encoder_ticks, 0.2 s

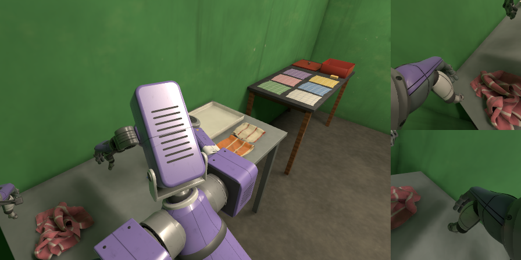R joints 121 30 -75 117 53 -91 72, 527 -6 1040, 15 3 -99, 97 17 15, 39, tips 15 20 124, 21 74 125, 4 74 125, -12 75 122. L joints 120 76 -74 106 87 -60 8, 548 308 1040, 14 -4 -99, -91 40 -14, 39, tips 15 -20 124, 21 -74 125, 4 -74 125, -13 -75 122. Torso joints 374. Base. Camera -194 310 1702, 52 -65 -56, -76 -65 5
3425,2385,1197,3376,2654,1012,2869,39,15,20,124,21,74,125,4,74,125,-12,75,122,3414,2911,1204,3257,3042,1362,2138,39,15,-20,124,21,-74,125,4,-74,125,-13,-75,122,374,0,0,2048

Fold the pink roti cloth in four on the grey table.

3419,2343,1185,3360,2644,987,2901,38,15,20,124,21,74,125,4,74,125,-12,75,122,3395,2879,1207,3200,3102,1371,2011,39,15,-19,124,21,-74,125,4,-73,125,-13,-75,122,374,0,0,2048
